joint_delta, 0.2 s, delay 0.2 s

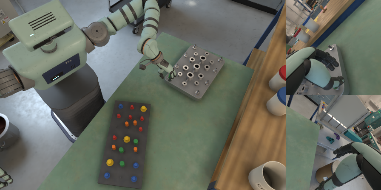R joints 155 95 -93 103 -123 116 -169, 507 -324 335, 0 0 -100, 98 -21 0, 81, tips 13 -10 103, 18 89 104, 3 90 105. L joints 84 107 -58 134 93 -94 114, 498 359 94, 5 4 -100, -87 -48 -6, 25, tips 13 -22 104, 20 -58 105, 5 -60 105. Torso joints 102. Base. Camera 845 -125 908, -37 35 -86, 67 74 1

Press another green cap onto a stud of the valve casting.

R498501500502501497502500t500500500 L587322466478525401543501t500501500i500499500m500501500 T501 B500500500
